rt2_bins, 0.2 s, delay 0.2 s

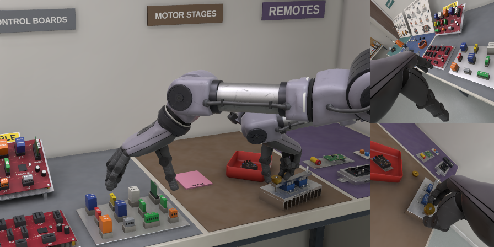R 364 -328 939, 1 1 -100, -72 -70 -1, 35, tips 15 22 124, 23 72 125, 5 72 125, -11 40 65, -27 38 59. L 623 -17 1036, 0 0 -100, -100 0 0, 96, tips 15 12 123, 26 -105 124, 5 -106 125, -16 -106 122, -40 -102 103. Base. Camera 385 926 1483, 16 -94 -32, -99 -17 2

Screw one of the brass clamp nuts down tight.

0 128 128 128 128 128 218 161 128 128 128 128 128 128 128 128 128 128 128 128 128 128 128 128 128 128 128 128 128 0 128 128 128 128 128 128 128 128 128 128 128 128 128 128 128 128 128 128
